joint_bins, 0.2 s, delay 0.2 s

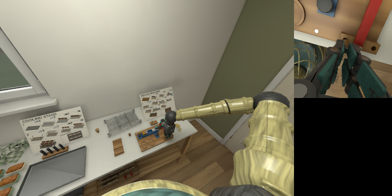R joints 99 67 51 125 74 63 54, 546 -337 106, 1 0 -100, 11 -99 0, 8. Torso joints 821. Base. Camera 134 -27 864, 77 -24 -60, -30 -95 0

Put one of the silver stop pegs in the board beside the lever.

125 126 127 125 128 125 126 1 128 128 128 128
